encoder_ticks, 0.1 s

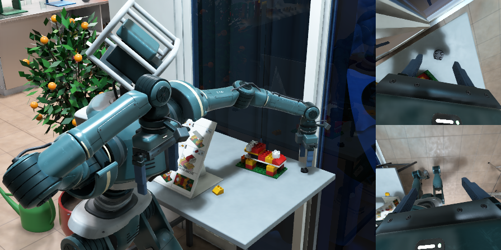R joints 130 54 -84 123 -48 107 -104, 279 -198 436, 0 0 -100, 1 -100 0, 110. L joints 48 79 -73 40 105 -69 -5, 303 738 57, 0 0 -100, 62 -78 0, 75. Torso joints 377. Base. Camera 869 -947 988, -51 76 -41, 84 55 -3
3528,2667,1094,3446,1504,3270,866,110,2596,2952,1222,2502,3237,1261,1993,75,377,0,0,2048

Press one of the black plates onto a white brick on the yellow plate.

3527,2667,1094,3446,1504,3270,866,110,2598,2949,1222,2497,3236,1259,1991,35,377,0,0,2048
